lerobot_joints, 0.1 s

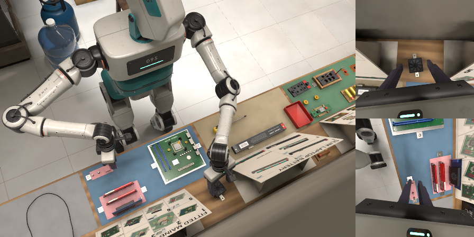R joints 74 71 -80 130 -105 86 -11, 378 -285 83, 15 -2 -99, 93 -34 15, 22. L joints 74 7 -65 55 -133 86 52, 670 86 85, 34 6 -94, 17 -99 0, 84. Torso joints 350. Base. Camera 770 -302 1335, -34 27 -90, 46 89 9
{"right_j1.pos": 74.5, "right_j2.pos": 71.0, "right_j3.pos": -80.1, "right_j4.pos": 130.4, "right_j5.pos": -105.0, "right_j6.pos": 85.8, "right_j7.pos": -10.8, "right_grip.pos": 17, "left_j1.pos": 73.7, "left_j2.pos": 6.6, "left_j3.pos": -65.2, "left_j4.pos": 54.7, "left_j5.pos": -132.7, "left_j6.pos": 85.6, "left_j7.pos": 51.7, "left_grip.pos": 66, "t1.pos": 349.6, "forward.pos": 0.0, "left.pos": 0.0, "turn_left.pos": 0.0}

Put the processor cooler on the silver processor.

{"right_j1.pos": 73.9, "right_j2.pos": 74.7, "right_j3.pos": -80.2, "right_j4.pos": 126.0, "right_j5.pos": -101.1, "right_j6.pos": 85.9, "right_j7.pos": -26.3, "right_grip.pos": 17, "left_j1.pos": 73.7, "left_j2.pos": 6.6, "left_j3.pos": -65.2, "left_j4.pos": 54.7, "left_j5.pos": -132.7, "left_j6.pos": 85.6, "left_j7.pos": 51.7, "left_grip.pos": 66, "t1.pos": 349.6, "forward.pos": 0.1, "left.pos": 0.0, "turn_left.pos": 0.0}
